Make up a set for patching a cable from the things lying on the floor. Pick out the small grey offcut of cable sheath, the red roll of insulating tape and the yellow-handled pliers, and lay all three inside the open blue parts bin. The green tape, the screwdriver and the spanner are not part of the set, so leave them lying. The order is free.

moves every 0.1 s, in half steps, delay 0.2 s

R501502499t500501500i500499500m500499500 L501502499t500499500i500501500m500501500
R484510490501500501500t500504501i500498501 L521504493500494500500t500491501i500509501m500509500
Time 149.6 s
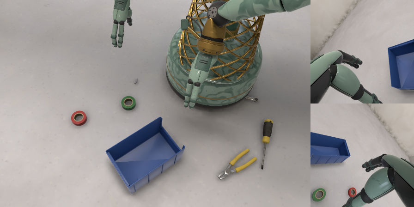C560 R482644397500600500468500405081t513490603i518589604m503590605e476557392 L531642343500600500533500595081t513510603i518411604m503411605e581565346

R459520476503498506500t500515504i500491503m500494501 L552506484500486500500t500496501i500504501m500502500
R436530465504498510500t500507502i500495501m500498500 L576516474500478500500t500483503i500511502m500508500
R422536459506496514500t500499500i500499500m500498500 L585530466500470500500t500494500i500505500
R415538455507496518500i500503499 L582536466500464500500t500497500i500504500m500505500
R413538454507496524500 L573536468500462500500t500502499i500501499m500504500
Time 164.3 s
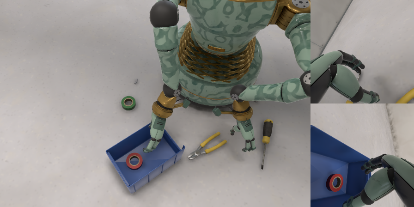C560 R505695335463593505492503400073t513497605i518582605m503582606e512604375 L585711333498600500449500586057t513496604i518426605m503427605e611630340

R575514555500470483500
R578536538501468482500
R582552517503468483500
R581562498503472486500 L500504500
R578566487503474486500
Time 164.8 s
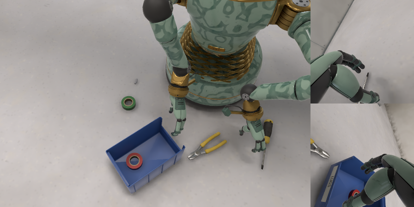C560 R524698346476597497519502402073t513497605i518582605m503582606e508603375 L588709332499600500449500586057t513496604i518426605m503427605e614628340

R576568483504476487500
R576568483503480489500
R578568481501486493500e524582493 Le497498500
R576566480501492496500e518588501
R568560483500496497500e521582507
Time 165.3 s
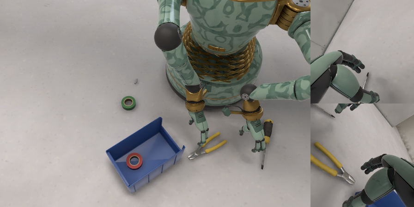C560 R546715343488599496540501408073t513497605i518582605m503582606e515622370 L588709333499600500449500586057t513496604i518426605m503427605e614628340

R551548486e517568511
R528530491e506540508
hold
hold
hold
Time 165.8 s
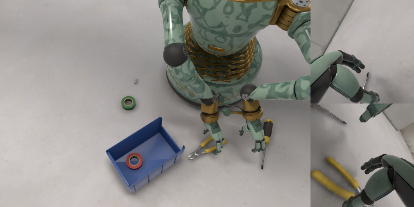C560 R560727340490599495542500409073t513497605i518582605m503582606e521641371 L588709333499600500449500586057t513496604i518426605m503427605e614628340

R501522499t500504500i500495500m500496500e493522507
R503540500e492542514
R501544501t500504500m500496500e494548517
R501540501t500504500i500495500m500496500e493544518
R500526500t500504500i500495500m500495500e494526511
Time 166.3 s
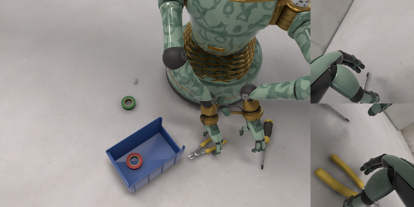C560 R560733340490599496542500409065t513501605i518577605m503578606e521648374 L588709333499600500449500586057t513496604i518426605m503427605e614628340

Rt500504500i500495500e496508504
Rt500504500i500495500m500495500
Rt500504500i500495500m500495500
Rt500504500i500495500m500495500
Rt500504500i500495500m500495500
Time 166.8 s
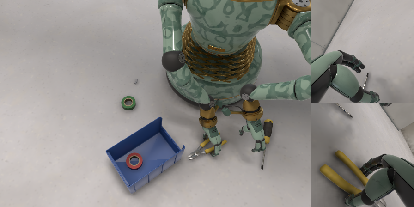C560 R560736340490599495542500409055t513505605i518574605m503573606e521651375 L588709333499600500449500586057t513496604i518426605m503427605e614628340

Rt500504500i500495500m500500499
Rt500499500i500495500
Ri500495500
Ri500495500
Ri500495500
Rt500501500i500499500
Rt500512499i500492500m500496500
Rt501523496i499485498m500492499
Rt502530493i499479496m500490498
Rt502528494m500490498
Rt502529493i500477496m501487498
hold
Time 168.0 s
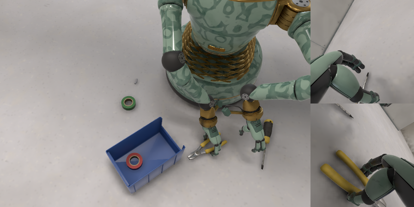C560 R560736340490599495542500409046t513512604i517569605m503570605e521651375 L588709333499600500449500586057t513496604i518426605m503427605e614628340

hold
Rm500488498
R500500500
R492478506
R480450509
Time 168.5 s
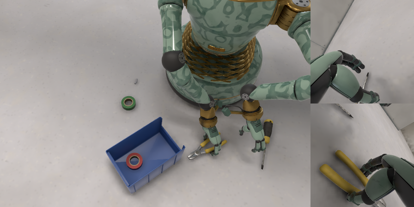C560 R560736340490599495542500409045t512511605i518568605m504569605e520651375 L588709333499600500449500586057t513496604i518426605m503427605e614628340

R468432516503494500500t503531492
R455422523506488503500
R449420526504486504500e432416498
R446424529504484504500
R445426527507480504500
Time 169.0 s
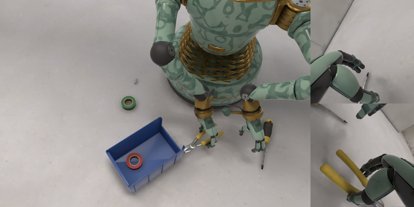C560 R553721344489599497546502411045t513510605i519568605m504568605e511636371 L588709333499600500449500586057t513496604i518426605m503427605e614628340

R442426527509476506500
R439428522509474508500
R434432513509474508500
R429440495509474508500
R426452475506474508500
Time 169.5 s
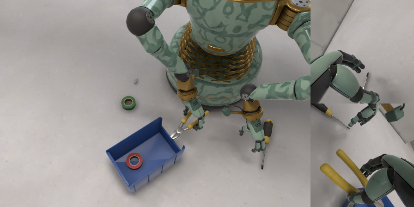C560 R535698352484599499565510425045t513510605i519568605m504568605e495606379 L588709333499600500449500586057t513496604i518426605m503427605e614628340

R429478449506476508500
R436502431504480507500
R436518428504482507500
R435528435501484507500
R443534449500490506500
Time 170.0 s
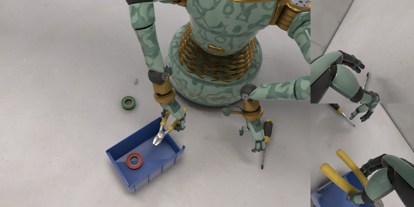C560 R515691340478598500579518441045t513510605i519568605m504568605e498602380 L588709333499600500449500586057t513496604i518426605m503427605e614628340

R455534466500494503500
R474522483
hold
R501502499
hold
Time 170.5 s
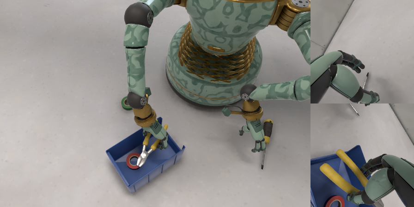C560 R504698330476597500583521448045t513510605i519568605m504568605e496612377 L588709333499600500449500586057t513496604i518426605m503427605e614628340

hold
hold
R501534499
R501570499
R500592500
R499602499499498501500
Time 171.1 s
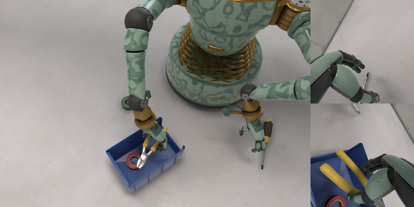C560 R504706330475597500583521448045t513510605i519568605m504568605e496619375 L588709333499600500449500586057t513496604i518426605m503427605e614628340

R500602500
R501594499
R501568499
R500542500
R500520500
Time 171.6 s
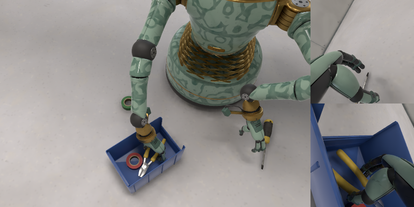C560 R504731330475597499583521449045t513510605i519568605m504568605e500645377 L588709333499600500449500586057t513496604i518426605m503427605e614628340

hold
hold
Rt503524495i499485497m500492498
Rt501508500i499495500m500497500
R500500500t500499500i500501500m500501500
R500494500t499498500i500502500m500502500
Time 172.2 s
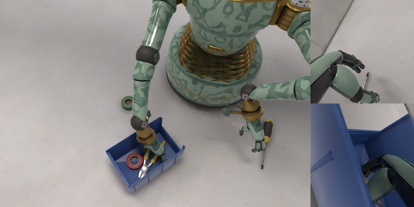C560 R504733330475597499583521448046t514510605i518567605m504568605e501649378 L588709333499600500449500586057t513496604i518426605m503427605e614628340

R501470499t499498500i501503500m500504500
R501442499t500496500i500504500m500505500
R500422503t500495500i500504500
R500410503t500497500m500502500e483400494
R501404501t500499500i499501500
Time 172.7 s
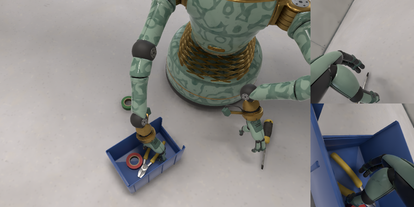C560 R504724330475597498583521448054t513506605i519572606m503573605e496633375 L588709333499600500449500586057t513496604i518426605m503427605e614628340

R501406501
R501420499t500501500
R501438499
R501468499
R501492499
